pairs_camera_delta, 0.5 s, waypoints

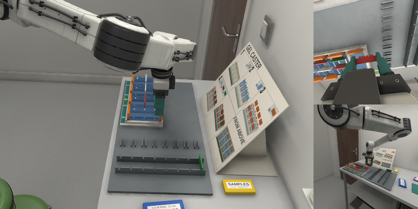R 8 5 1060, -5 82 57, 0 57 -82, 59. Base. Camera 707, 5 -82 -57

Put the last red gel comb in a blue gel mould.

position x=-12 y=-13 z=+38 rotation rx=+0.2 ry=+0.0 rz=+0.0 grip=-10 | base forward=+0 left=+0 turn_left=+0.0
